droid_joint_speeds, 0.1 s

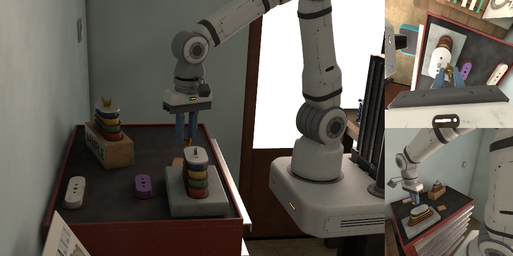R joints -16 8 112 0 59 -92, 477 123 1126, 2 0 -100, 95 32 2, 21. Torso joints 540. Base. Camera 691 1250 1568, -19 -92 -34, -98 19 3

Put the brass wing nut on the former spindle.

[-0.02, -0.13, 0.22, -0.03, -0.05, -0.44, 0.90, 0.000, 0.000, 0.000, 0.00]
